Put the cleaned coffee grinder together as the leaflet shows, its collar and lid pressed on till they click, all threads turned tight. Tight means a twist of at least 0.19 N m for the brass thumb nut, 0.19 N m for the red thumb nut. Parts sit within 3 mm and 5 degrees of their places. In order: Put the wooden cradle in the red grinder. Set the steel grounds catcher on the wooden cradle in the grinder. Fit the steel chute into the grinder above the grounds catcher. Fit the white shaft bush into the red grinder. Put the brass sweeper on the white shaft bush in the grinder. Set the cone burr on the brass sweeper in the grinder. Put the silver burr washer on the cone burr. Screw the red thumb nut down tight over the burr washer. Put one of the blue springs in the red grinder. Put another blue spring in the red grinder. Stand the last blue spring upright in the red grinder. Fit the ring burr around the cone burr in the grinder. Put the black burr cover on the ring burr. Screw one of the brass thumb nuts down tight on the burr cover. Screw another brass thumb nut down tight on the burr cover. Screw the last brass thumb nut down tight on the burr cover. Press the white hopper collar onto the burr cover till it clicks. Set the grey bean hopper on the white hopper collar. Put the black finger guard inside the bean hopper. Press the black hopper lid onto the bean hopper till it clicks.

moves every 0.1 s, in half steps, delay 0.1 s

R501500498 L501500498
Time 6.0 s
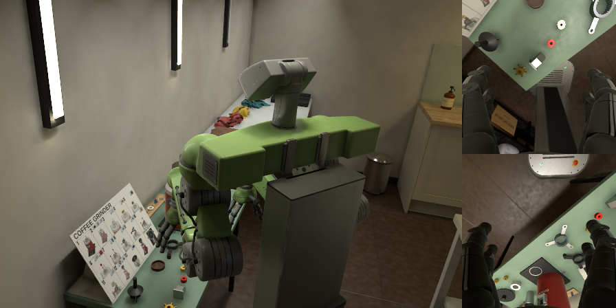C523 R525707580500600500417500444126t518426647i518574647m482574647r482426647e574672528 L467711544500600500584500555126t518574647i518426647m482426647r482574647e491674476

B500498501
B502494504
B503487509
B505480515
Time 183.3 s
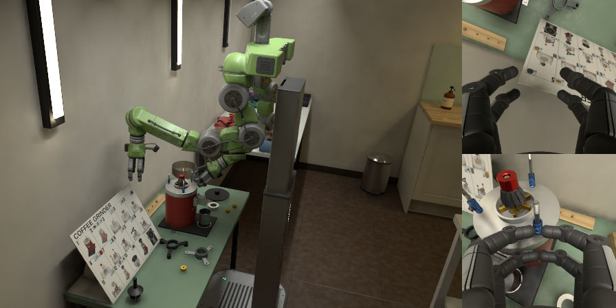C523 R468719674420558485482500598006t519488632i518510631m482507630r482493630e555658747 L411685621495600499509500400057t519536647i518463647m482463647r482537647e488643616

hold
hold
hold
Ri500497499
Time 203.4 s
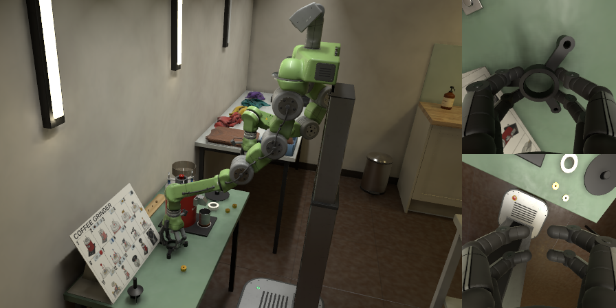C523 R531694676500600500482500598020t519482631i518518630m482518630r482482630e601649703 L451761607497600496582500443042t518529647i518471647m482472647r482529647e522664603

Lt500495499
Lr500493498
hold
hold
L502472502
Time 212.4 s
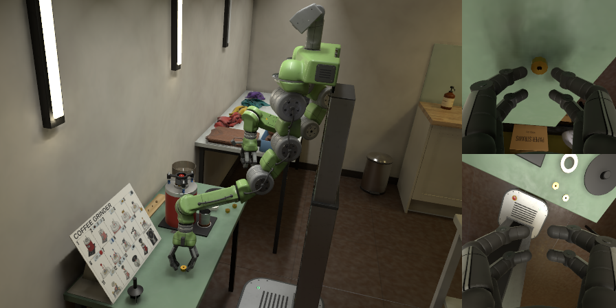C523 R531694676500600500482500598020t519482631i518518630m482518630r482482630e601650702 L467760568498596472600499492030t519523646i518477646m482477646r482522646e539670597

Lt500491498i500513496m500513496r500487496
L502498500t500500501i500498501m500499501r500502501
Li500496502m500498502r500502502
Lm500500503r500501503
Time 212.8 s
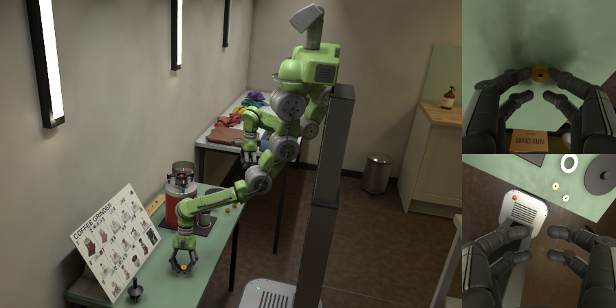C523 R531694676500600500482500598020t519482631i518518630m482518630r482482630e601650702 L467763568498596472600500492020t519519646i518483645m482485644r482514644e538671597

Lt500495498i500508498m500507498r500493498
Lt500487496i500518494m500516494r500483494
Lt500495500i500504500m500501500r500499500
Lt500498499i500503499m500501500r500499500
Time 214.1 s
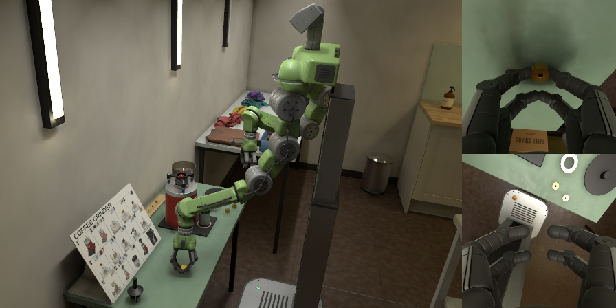C523 R531694676500600500482500598020t519482631i518518630m482518630r482482630e601650702 L467761569498596472600499492017t519518646i518485645m482494643r482505643e539671597

L498422562500484500500
L494416583500480500500
L492412592502478500500
L491410596502476500500
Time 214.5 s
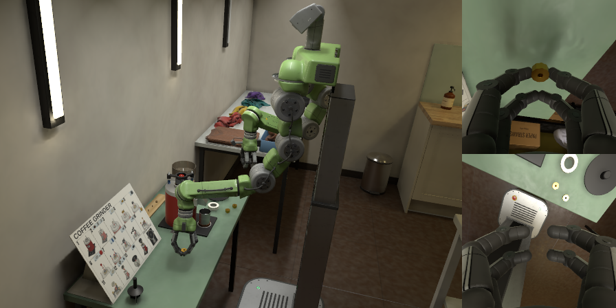C523 R531694676500600500482500598020t519482631i518518630m482518630r482482630e601650702 L467746580500596472600500501017t519518646i518485645m482494643r482505643e542669599

L493412596502476498500
L493412596502476498500
L491412596502476498500
L492412598502474498500
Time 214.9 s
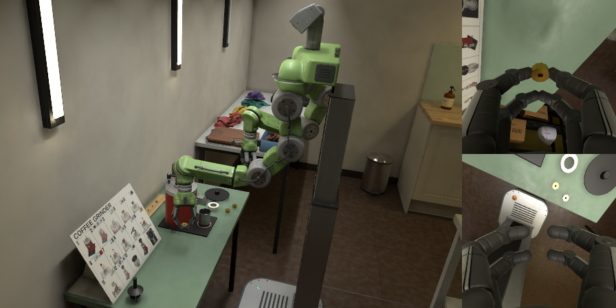C523 R531694676500600500482500598020t519482631i518518630m482518630r482482630e601650702 L465728599504596473598500518017t519518646i518485645m482494643r482505643e538665603

L492414600500474498500
L494416602500476500500
L494416602502476500500
L490420601502476498500
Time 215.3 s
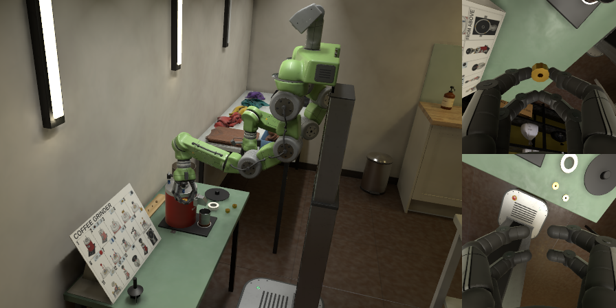C523 R531694676500600500482500598020t519482631i518518630m482518630r482482630e601650702 L464710620509596474594501534017t519518646i518485645m482494643r482505643e530658610

L485426598500478498500
Re500502500 L485452579500482498500e456444543
L487476558502488500500
L495492530502494500500
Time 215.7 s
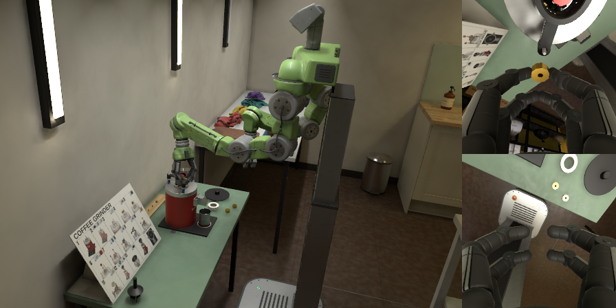C523 R531694676500600500482500598020t519482631i518518630m482518630r482482630e601650702 L461696639513596475588500548017t519518646i518485645m482494643r482505643e520646619

hold
L502498498
hold
hold
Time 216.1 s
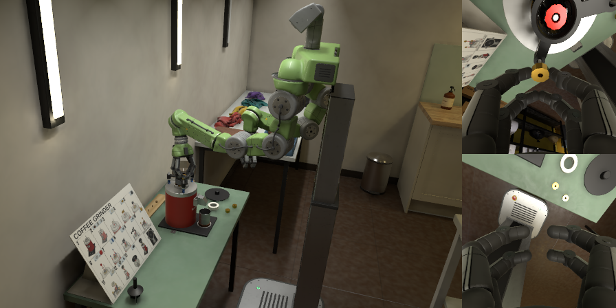C523 R531694676500600500482500598020t519482631i518518630m482518630r482482630e601650703 L460695643514596476586500551017t519518646i518485645m482494643r482505643e518645621

L502502498
L502504498
L503510497
L503514497
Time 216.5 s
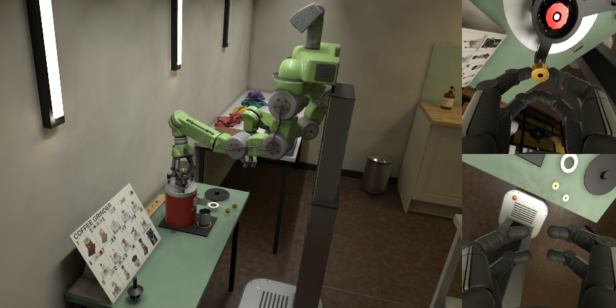C523 R531694676500600500482500598020t519482631i518518630m482518630r482482630e601650702 L460696643514596476586500550017t519518646i518485645m482494643r482505643e518645621

L503516497t500484493i500520492
L502514498500500502500
L502510498
hold
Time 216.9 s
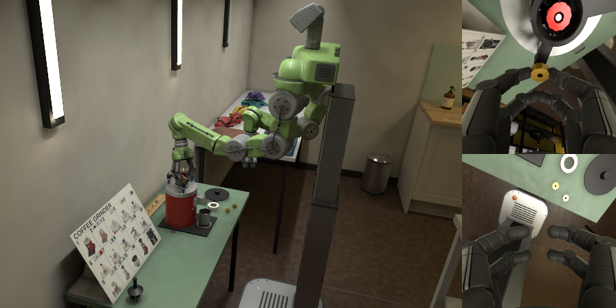C523 R531694676500600500482500598020t519482631i518518630m482518630r482482630e601650702 L460699643514596476586500550017t519518646i518484645m482494643r482505643e518648621

hold
hold
L495502497500548500500
L491502496500598500500
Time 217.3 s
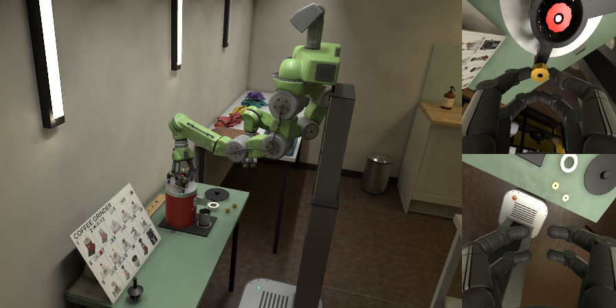C523 R531694676500600499482500598020t519482631i518518630m482518630r482482630e601650702 L460699643514596476586500550017t519518646i518484645m482494643r482505643e519648621

L489502498500624500500
L488502501500626502500
L489502505500626502500
L491502506498626500500
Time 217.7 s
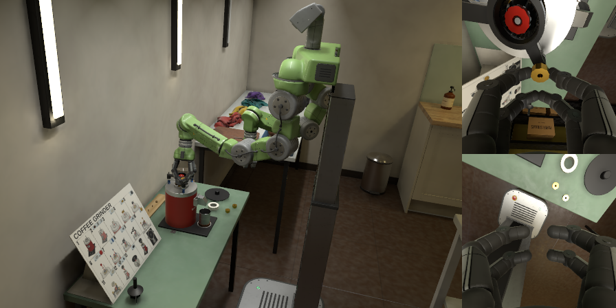C523 R531694676500600499482501598020t519482631i518518630m482518630r482482630e601650702 L457700643493596474597500475017t519518645i518484646m482494643r482505643e526652619

L494502508498626500500
L496502509500626502500
L498502511500626502500
L503502512500626502500
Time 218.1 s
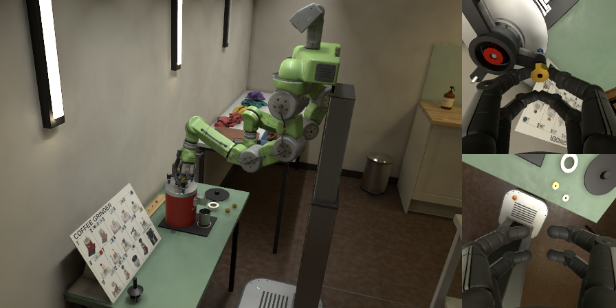C523 R531694676500600499482501598020t519482631i518518630m482518630r482482630e601650702 L454700645475596489541500409017t519517645i518484646m482494643r482505643e534656613

L505502511500626500500
L509502510500628500500
L510502510500628500500
L514502507500626502500
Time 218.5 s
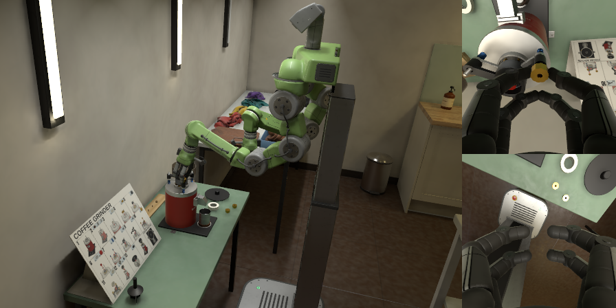C523 R531694676500600499482501598020t519482631i518518630m482518630r482482630e601650702 L455700649476596512455500411017t519517645i518484646m482494643r482505643e538657609

L515500505502626502500
L516500500502626500500
L516502498500626500500
L515502494500626500500
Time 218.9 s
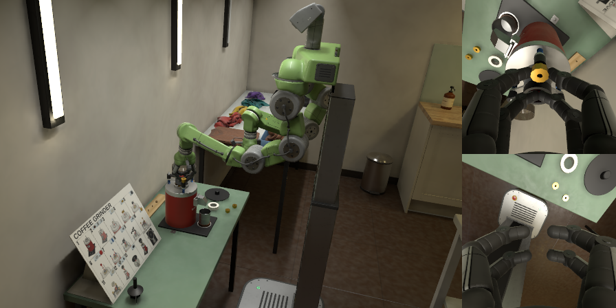C523 R531694676500600500482500598020t519482631i518518630m482518630r482482630e601650702 L458700651495596527402500480017t518517645i518484646m482494643r482505643e533653608

L514500491500626500500
L514500489500626500500
L511500487500626502500
L509500486500626500500
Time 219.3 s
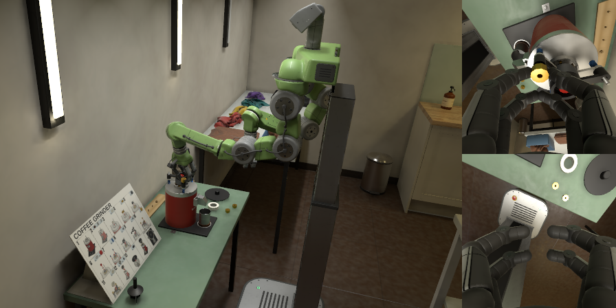C523 R531694676500600500482500598020t519482631i518518630m482518630r482482630e601650702 L461700650518596521423500564017t518517645i518484646m482494643r482505643e523644611

L504500483500626500500
Re500502500 L502502483500626500500e478462528
L498502484500624502500e489484525
Re500504500 L496502484500616500500t500489496i500516494m500510495r500490495e499492521
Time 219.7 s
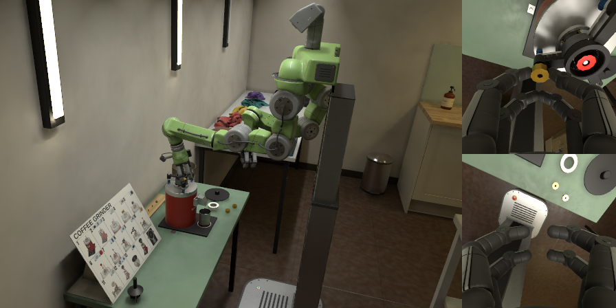C523 R531694676500600500482500598020t519482631i518518630m482518630r482482630e601650702 L462700646527596499503500600017t519517645i518484646m482494643r482505643e516634617

Re500504500 L497500488500578500500t500496499i500506499m500504499r500496499e503494514
L499500494498536500500t500501500i500499500m500499500r500501500
L502500498500508500500t500501500m500499500r500501500
L504498501500488500500t500501500i500498500m500498500r500502500
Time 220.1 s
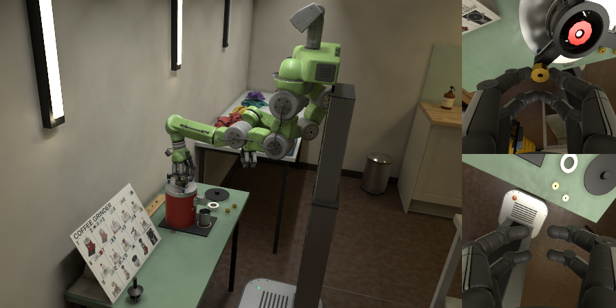C523 R531694676500600499482500598020t519482631i518518630m482518630r482482630e601651702 L461700644522596484557500582019t519519646i518484646m482493644r482506644e516633620

L505496505500448500500t500502500i500498500m500498500r500502500
L506496509500410500500
L505498511500390500500
L502500510500386500500t500500499
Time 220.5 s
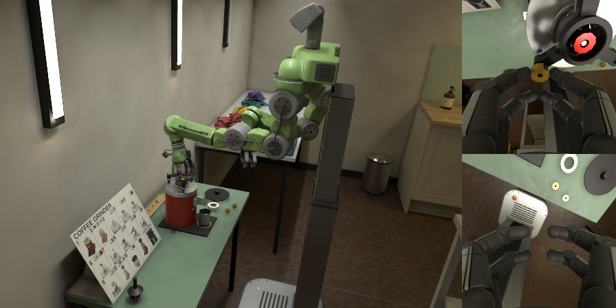C523 R531694676500600500482500598020t519482631i518518630m482518630r482482630e601651702 L462699646526596492527500596024t519521646i518481646m482491644r482508644e516635618

L500500510500386500500t500498500
L498498511500384500500m500495501r500505501
L496498509500386498500i500499500m500491502r500510502
L494498508500386498500m500491502
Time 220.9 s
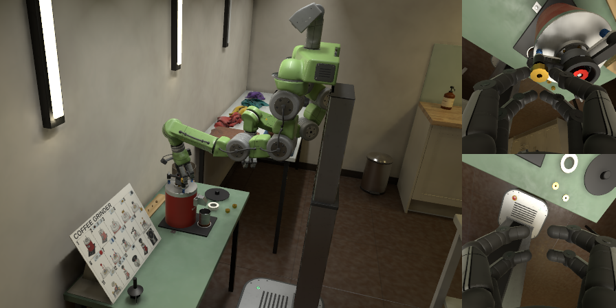C523 R531694676500600500482500598020t519482631i518518630m482518630r482482630e601651702 L462699649523596514448500585024t519520646i518481646m482490644r482510644e519645613

L491500506500386500500
L491500504500386500500
L490500500500386500500t500501500m500498500
L491500498500384500500r500501500
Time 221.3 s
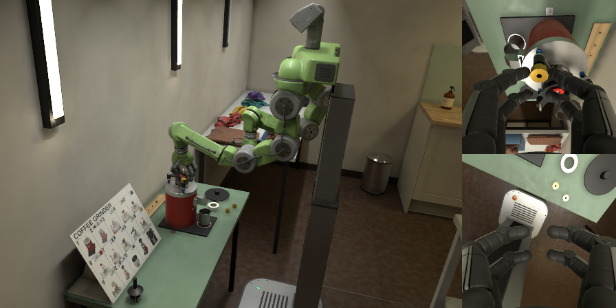C523 R531694676500600500482500598020t519482631i518518630m482518630r482482630e601651702 L459699650506596526402500520024t519520646i518480646m482482646r482518646e527656610

L491498496500384500500
L490498494500386500500r500501500
L492498494500386500500m500499500r500501500
L494500491500384500500
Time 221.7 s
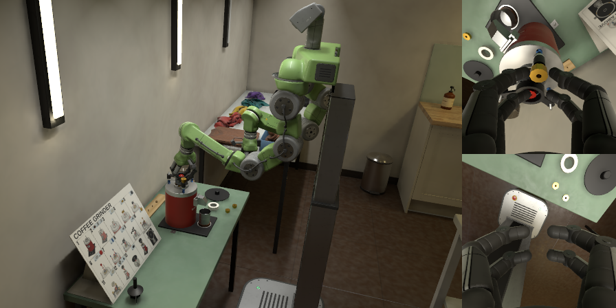C523 R531694676500600500482500598020t519482631i518518630m482518630r482482630e601651702 L456699650484596522419500442025t519521646i518479646m482480646r482519646e534662609

L495500489500384500500
L497500488500386500500t500500501m500499501r500501501
L501498487500386500500
L503500487500386500500
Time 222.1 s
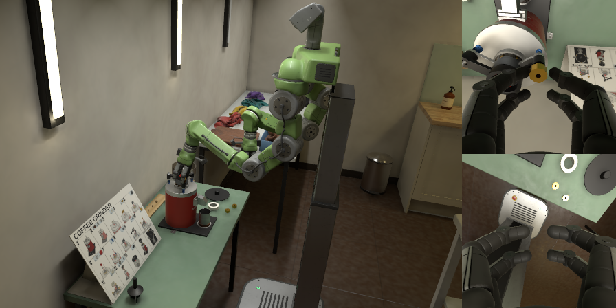C523 R531694676500600500482500598020t519482631i518518630m482518630r482482630e601651702 L454699647473596503488500401026t519521646i518479646m482480646r482520646e536664611

L506498488500386500500
L508500488500386500500
L510498491500386500500
L510498491500392498500
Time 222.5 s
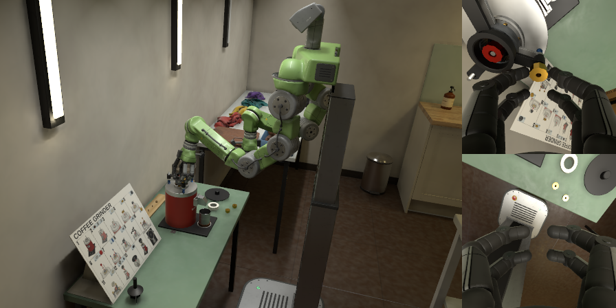C523 R531694676500600500482500598020t519482631i518518630m482518630r482482630e601651702 L455699644479596483564500423026t519521647i518479646m482479647r482521647e531662616

L509498496500428498500
L505500497500466500500t500496500i500502500m500503500r500496500
Lt500494500i500504500m500506500r500494500
hold
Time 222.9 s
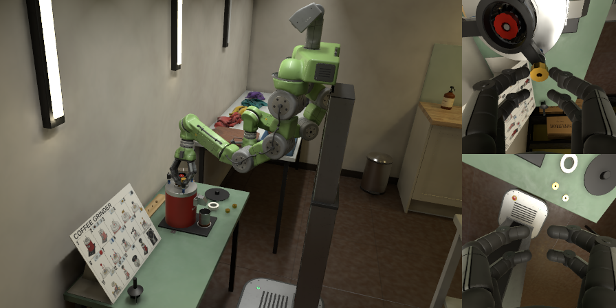C523 R531694676500600500482500598020t519482631i518518630m482518630r482482630e601651702 L457700643491596474595500468024t519520647i518480646m482479647r482520647e526659619

L502498500t500498499i500501500m500502499r500498499
Lt500493497i500510497m500508497r500492497
Lt500488495i500518493m500515493r500485493
Lt500484493i500522490m500519491r500481491
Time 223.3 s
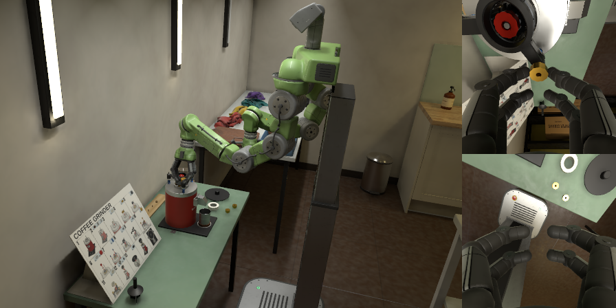C523 R531694676500600500482500598020t519482631i518518630m482518630r482482630e601651702 L457700643491596474595500468021t519517647i518481647m482485646r482514646e526659619

Lt500484493i500522490r500485493
Li500520491m500509495r500490495
Lm500509496r500491496
hold
Lt500487494i500517493m500506497r500494497
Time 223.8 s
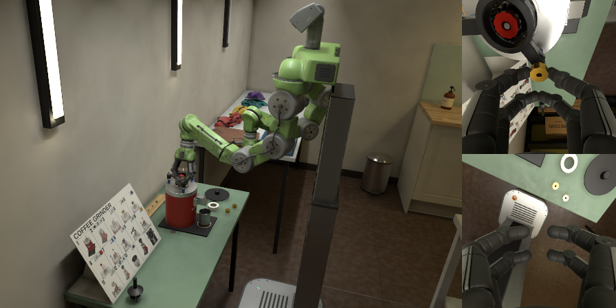C523 R531694676500600500482500598020t519482631i518518630m482518630r482482630e601651702 L457700643491596474595500468019t519517646i518482646m482493643r482506643e526659619

Lt500492497i500511496m500500501r500500501
L502496500
Lt500491497m500501500r500499500
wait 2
L498498500500548500500t500492497i500510496m500501499r500499499
L495498503500598500500
L494498508500622502500
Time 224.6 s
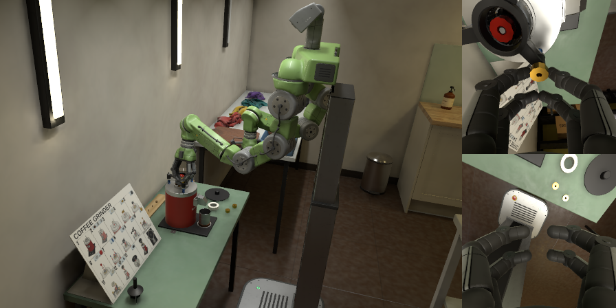C523 R531694676500600500482501598020t519482631i518518630m482518630r482482630e601651702 L456700643486596477585500448019t519517647i518482646m482493643r482507643e527660619

L496498509500622502500t500490496i500514495m500504498r500496498
L498498511500622500500t500488495i500518493m500507497r500493497
L501498512500624500500t500486495i500520492m500509496r500491496
L503498512502624500500t500485494i500523491m500511495r500489495
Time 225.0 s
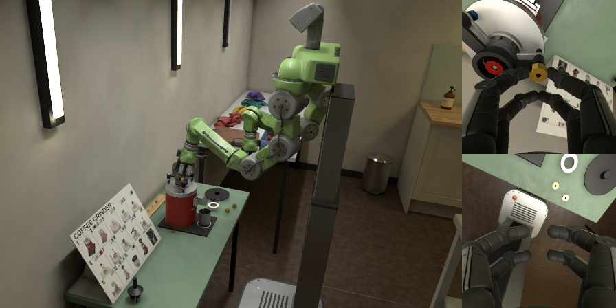C523 R531694676500600500482500598020t519482631i518518630m482518630r482482630e601651702 L454700646473596496514499401018t519516646i518482646m482493642r482506643e534664613

L507498511502622500500i500522491m500510495
L510498510502622500500t500486494i500520492m500509496r500491496
L512498509500624502500t500488495i500518493m500507497r500493497
L514498507500624500500t500489495i500517493m500505497r500495497
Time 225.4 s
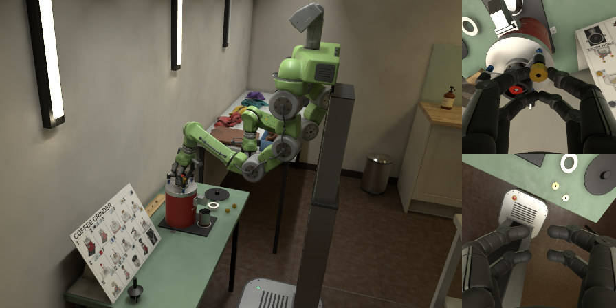C523 R531694676500600499482501598020t519482631i518518630m482518630r482482630e601651702 L455700649480596519432500427018t519516646i518482646m482494642r482505643e536664609

L517498502500622500500t500490496i500516494m500504498r500496498
L516498500500622500500i500515494
L516498498500622500500t499488495i500517493m500506497r500494497
L515498494500622498500t499487495i500518493m500507497r500493497
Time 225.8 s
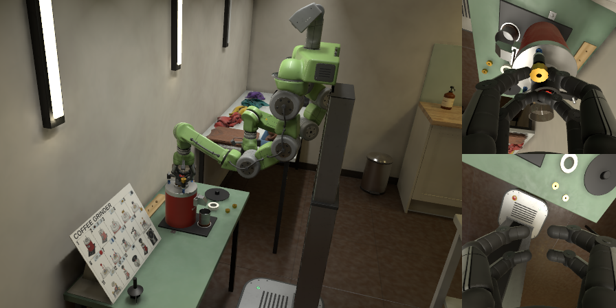C523 R531694676500600500482500598020t519482631i518518630m482518630r482482630e601651702 L458700651501596527400499506018t519517647i518483646m482493642r482506642e530660609

L514498491500622498500
L514498489500622500500t500486494i500518492m500508496r500492496
L511498487500624502500i500517493m500507497
L509498486500624500500t500486494r500493497
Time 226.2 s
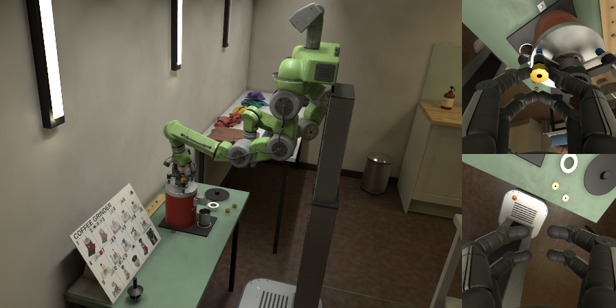C523 R531694676500600500482500598020t519482631i518518630m482518630r482482630e601651702 L462700649522596516441500581018t518517647i518483646m482494642r482505642e521650612

L507498484500624500500
L503498485500622500500
L500498484500622502500
L496498484500622502500
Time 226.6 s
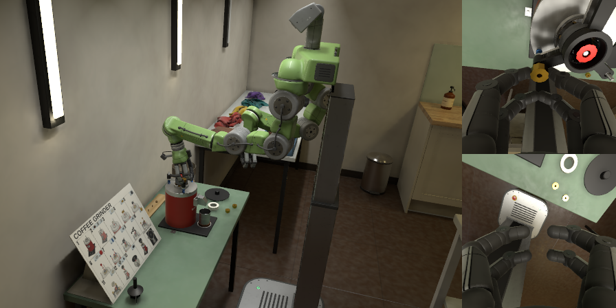C523 R531694676500600500482500598020t519482631i518518630m482518630r482482630e601651702 L462700646527596493525500597018t518517647i518483646m482493642r482505642e516638618

L495498487500616500500t500489496i500513495m500506497r500494497
L498498490500578500500t500496499i500505499m500502499r500498499
L501498496500536500500t500501500i500499500m500499500r500501500
L502498498500506500500i500499500m500499500r500501500
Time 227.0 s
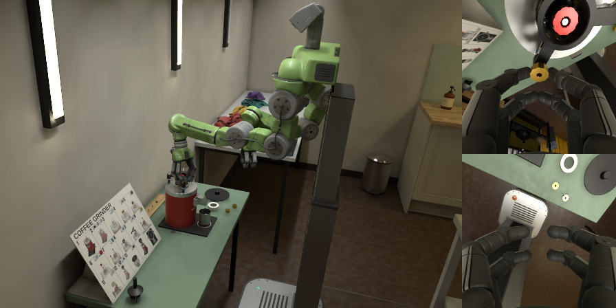C523 R531694676500600499482501598020t519482631i518518630m482518630r482482630e601651702 L461700643517596478580500560019t519517647i518482646m482493642r482506643e518634621

L502498500500488500500t500502500i500499500m500498500r500502500
L505498503500446502500t500502500i500498500m500498500r500502500
L508498506500406502500t500503499m500497500r500503500
L508498508500386500500
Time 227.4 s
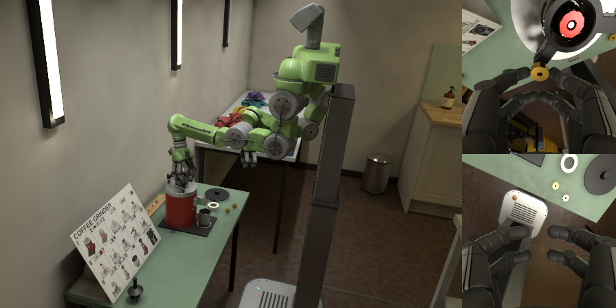C523 R531694676500600500482500598020t519482631i518518630m482518630r482482630e601651702 L461699644521596482564500577024t518520647i518480646m482491643r482508643e517634620

L507498511500382498500i500500499
L503500512500382500500m500497501r500504501
L501500512500382500500t500499500i500501500m500494502r500507502
L498498511502382500500t500499501i500499501m500492503r500509503
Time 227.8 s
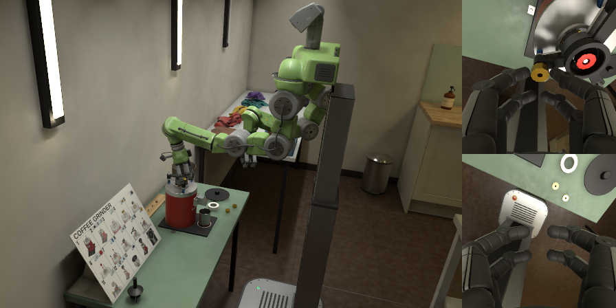C523 R531694676500600500482500598020t519482631i518518630m482518630r482482630e601651702 L462700647527596503485501599026t518522646i518480646m482488643r482511643e516640617

L498498511502380500500m500493503
L495500507500380500500r500505502
L493500506500382498500m500497501
L489498505500382498500
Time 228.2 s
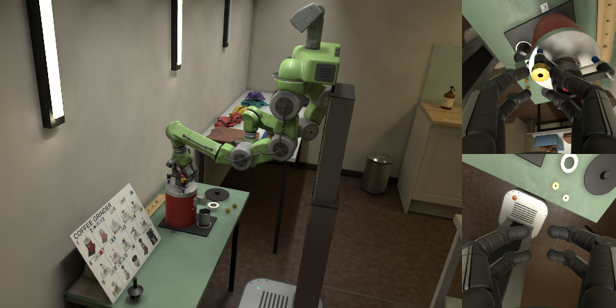C523 R531694676500600500482500598020t519482631i518518630m482518630r482482630e601651702 L461700650514596523416500553026t518521647i518479647m482481646r482519646e522652612

L488498503500382500500
L490500500500380500500r500501500
L491500496500380500500
L490498494500380500500
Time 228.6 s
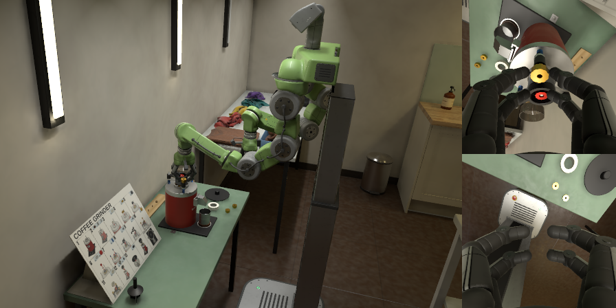C523 R531694676500600500482500598020t519482631i518518630m482518630r482482630e601651702 L457700650492596526404500471026t518521647i518479647m482479646r482520646e530661609

L492498492500382500500
L491500490500382500500
L493500489500382500500
L497498488500380500500
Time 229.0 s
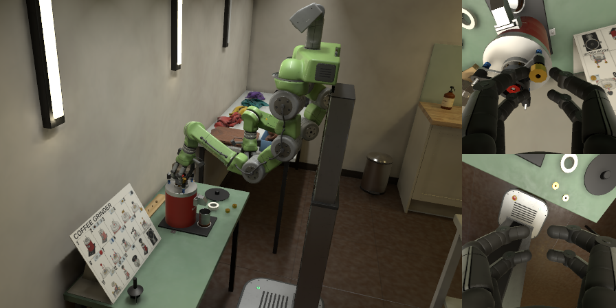C523 R531694676500600500482500598020t519482631i518518630m482518630r482482630e601651702 L455700648475596511458500409026t518521647i518479647m482479646r482521646e536665610

L501498487500380500500
L505500487500380500500
L508500488500382500500
L510498490500382498500
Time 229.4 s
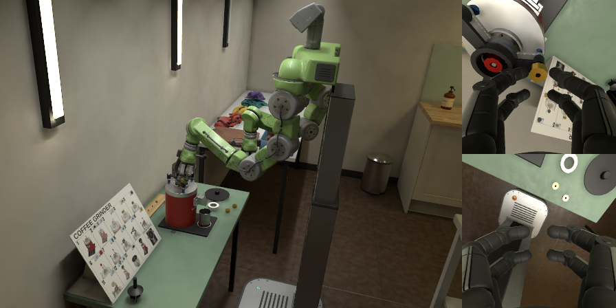C523 R531694676500600500482500598020t519482631i518518630m482518630r482482630e601651702 L455700645475596489542500409027t518521647i518479647m482479646r482521646e534665614

L510498491500388498500
L507498494500426500500
L503498497500466500500t500496500i500503500m500502500r500498500
L503498497t500494500i500505500m500505500r500495500
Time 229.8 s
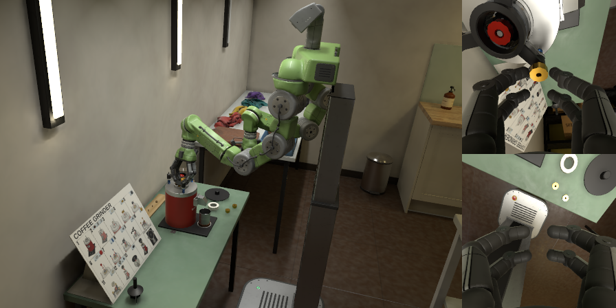C523 R531694676500600500482500598020t519482631i518518630m482518630r482482630e601651702 L456700643487596476588500453026t518521647i518479647m482479646r482521646e527662619

L503498497500498500500i500505500
Lt500498499i500501499m500502500r500498500
Lt500493497i500511496m500507497r500493497
Lt500487495i500520492m500514494r500485494
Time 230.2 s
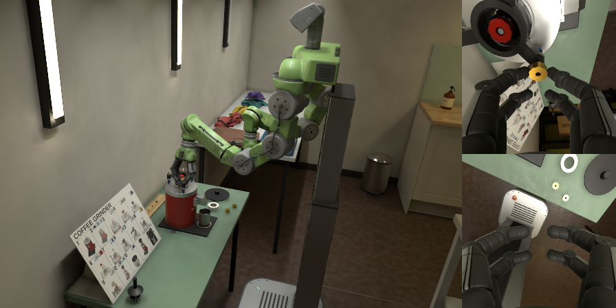C523 R531694676500600500482500598020t519482631i518518630m482518630r482482630e601651702 L457699643488596476589500455022t518518647i518480647m482483646r482517646e527661619

Lt500483493i500526489m500520491r500480491
Lm500515493r500485493
Lt500482492i500525489r500490495
Lt500483493i500523490m500509496r500491496
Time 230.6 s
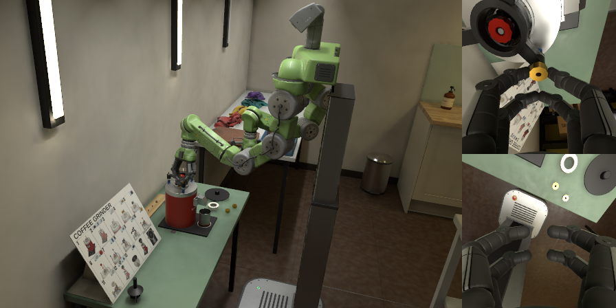C523 R531694676500600500482500598020t519482631i518518630m482518630r482482630e601651702 L457700643488596476589500455019t519516647i518482646m482494642r482506642e527661619

Lt500484494i500523491m500508497r500492497
L500498500500508500500t500485494i500522491r500493497
L498498502500548500500m500507497
L495500505500592500500t500486495i500520493m500505498r500495498
